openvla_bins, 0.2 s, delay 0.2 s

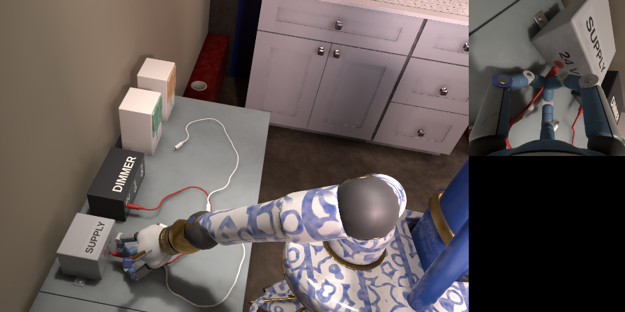R -246 225 983, -75 33 58, -8 -91 41, 1, tips 0 -10 133, 5 3 130, -7 6 133. Base. Camera 904, 11 -71 -70

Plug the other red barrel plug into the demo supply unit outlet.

128 128 128 128 128 128 0 128 129 127 128 128 128 128 128 128 128 128 128
